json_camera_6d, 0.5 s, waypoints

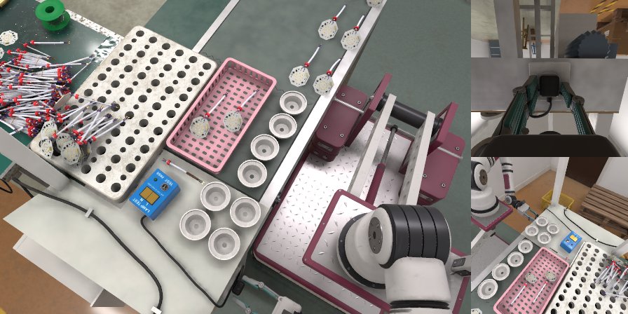R 22 353 932, -85 -41 32, -51 80 -33, 44. Camera 1660, 0 -39 -92
{"arm": {"position": [0.022, 0.353, 0.932], "rotation": [0.118, 0.443, 0.889, -0.507, 0.797, -0.329], "gripper": 0.044}}

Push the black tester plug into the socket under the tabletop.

{"arm": {"position": [0.022, 0.353, 0.931], "rotation": [0.113, 0.439, 0.891, -0.508, 0.797, -0.328], "gripper": 0.001}}
